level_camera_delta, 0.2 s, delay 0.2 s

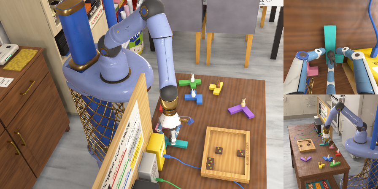R 7 1089 879, -3 99 -14, -76 -11 -64, 35, tips 0 -25 147, 22 13 147, -22 13 147. Base. Camera 1122, -8 68 73, 99 11 0

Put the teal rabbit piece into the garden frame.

R500499500500500500491t500506500i495497500m505497500
